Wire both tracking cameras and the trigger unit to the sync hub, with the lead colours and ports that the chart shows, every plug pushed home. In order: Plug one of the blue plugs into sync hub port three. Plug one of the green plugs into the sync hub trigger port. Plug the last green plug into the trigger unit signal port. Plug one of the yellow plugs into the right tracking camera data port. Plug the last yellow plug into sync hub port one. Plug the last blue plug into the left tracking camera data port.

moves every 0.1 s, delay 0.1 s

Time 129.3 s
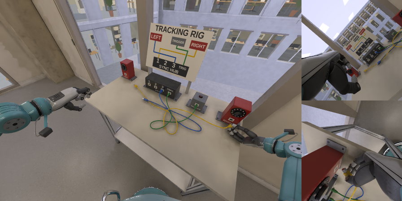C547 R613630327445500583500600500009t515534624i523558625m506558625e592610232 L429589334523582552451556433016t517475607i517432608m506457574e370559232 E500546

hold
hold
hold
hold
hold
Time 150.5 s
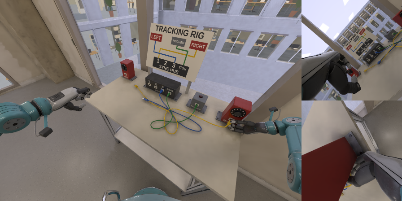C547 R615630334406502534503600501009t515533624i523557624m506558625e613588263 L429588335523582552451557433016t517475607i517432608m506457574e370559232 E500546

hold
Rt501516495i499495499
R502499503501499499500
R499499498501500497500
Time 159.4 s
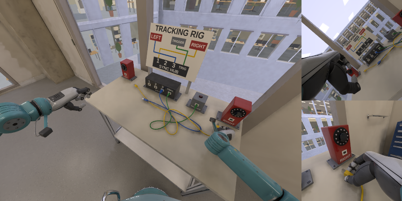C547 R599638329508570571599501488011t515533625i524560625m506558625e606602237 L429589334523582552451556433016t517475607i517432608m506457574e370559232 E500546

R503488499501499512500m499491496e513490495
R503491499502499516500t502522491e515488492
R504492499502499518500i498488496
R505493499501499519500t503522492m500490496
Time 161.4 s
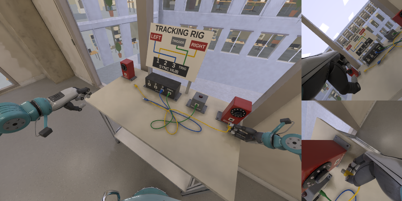C547 R610628327435519574526597497009t514535624i524558625m507558626e623585220 L429588334523582552451556433016t517475607i517432608m506457574e370559232 E500546

R505506505502499516500t505522492
R504506505501499513500
R502503503500499507500
R501501501
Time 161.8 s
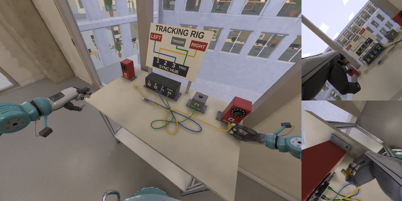C547 R612629329432501573501600500009t515535624i524558625m507558626e619590226 L429588334523582552451556433016t517475607i517432608m506457574e370559232 E500546

R501500500500500500500
hold
hold
hold
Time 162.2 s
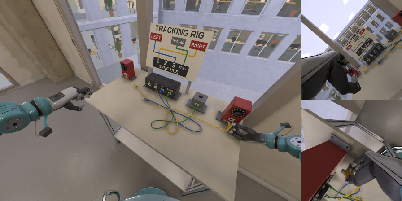C547 R613629329432500573500600500009t515535624i524558625m507558626e619590226 L429588334523582552451556433016t517475607i517432608m506457574e370559232 E500546

hold
hold
hold
Rt505522491m499489494
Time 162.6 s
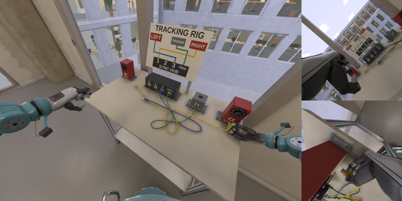C547 R612629329432500573500600500009t515535624i524558625m507558626e619590226 L429588334523582552451556433016t517475607i517432608m506457574e370559232 E500546

hold
hold
hold
hold
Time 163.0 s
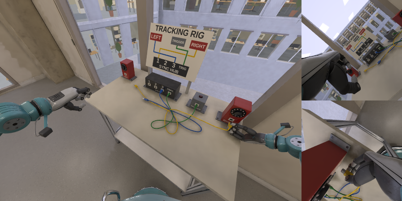C547 R612629329432500573500600500009t515535624i524558625m507558626e619590226 L429588334523582552451556433016t517475607i517432608m506457574e370559232 E500546

hold
hold
hold
hold
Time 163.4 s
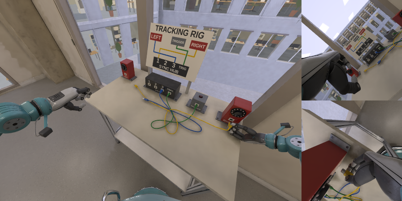C547 R612629329432500573500600500009t515535624i524558625m507558626e619590226 L429588334523582552451556433016t517475607i517432608m506457574e370559232 E500546

hold
hold
hold
hold
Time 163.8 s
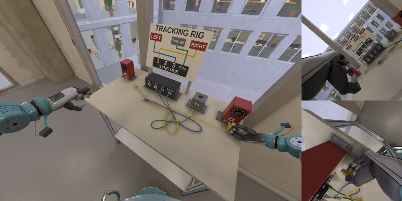C547 R612629329432500573500600500009t515535624i524558625m507558626e619590226 L429588334523582552451556433016t517475607i517432608m506457574e370559232 E500546

hold
hold
hold
hold
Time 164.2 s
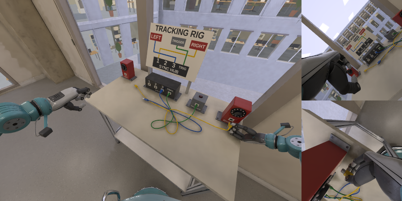C547 R612629329432500573500600500009t515535624i524558625m507558626e619590226 L429588334523582552451556433016t517475607i517432608m506457574e370559232 E500546

Rt505522492i497488495
hold
hold
hold
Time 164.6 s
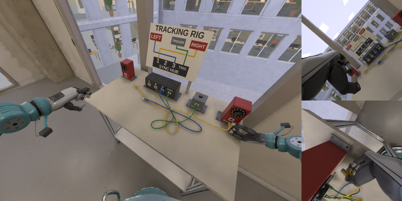C547 R612629329432500573500600500009t516534624i524558625m507558625e619590226 L429588334523582552451556433016t517475607i517432608m506457574e370559232 E500546

hold
hold
hold
hold
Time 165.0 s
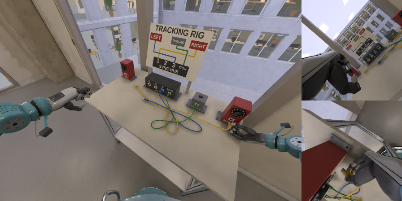C547 R612629329432500573500600500009t516534624i524558625m507557625e619590226 L429588334523582552451556433016t517475607i517432608m506457574e370559232 E500546

hold
hold
hold
hold
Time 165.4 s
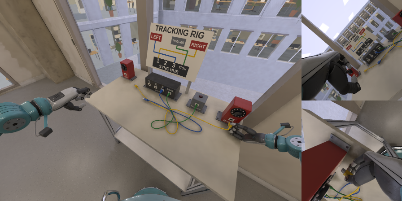C547 R612629329432500573500600500009t516534624i524558625m507557625e619590226 L429588334523582552451556433016t517475607i517432608m506457574e370559232 E500546

hold
hold
hold
hold
